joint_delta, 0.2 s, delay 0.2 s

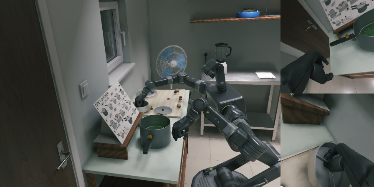R joints 112 61 -102 80 94 -50 2, 633 -379 41, 0 0 -100, 96 29 0, 0, tips 15 41 124, 24 54 125, 6 54 125, -10 41 57, -22 41 52. L joints 123 84 -74 124 86 -93 44, 419 363 203, 0 0 -100, -100 -9 0, 19, tips 15 -23 125, 15 -70 125, 6 -43 75, -10 -40 66, -22 -39 60. Torso joints 155. Base. Camera 604 1409 911, 1 -93 -38, -100 2 -7

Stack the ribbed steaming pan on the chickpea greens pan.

R569484511524512428525501t502518492i498492497m499492496r500501499l501499500 L498501499500499502500501t500500500i500500501m500500500r500500501l500499500 T501 B500500500
